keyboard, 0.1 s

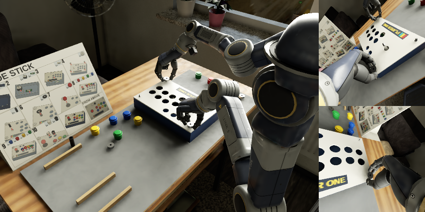R 43 633 1005, 0 100 1, -99 0 -11, 22, tips 15 27 125, 23 64 126, 6 64 126, -9 40 66, -21 39 59. L 122 632 703, 1 100 0, 67 0 -75, 22, tips 15 -28 124, 24 -65 126, 6 -65 125, -10 -40 66, -21 -39 59. Base. Camera 715, 1 62 78, 100 -2 0

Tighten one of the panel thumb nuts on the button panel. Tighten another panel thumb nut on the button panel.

R> d1 q6 x7 thumb 1 6 -2 index 0 -2 -1 middle 0 -2 -1 ring 0 0 -1 L> r1 w1 q6 x7 thumb 0 -1 0
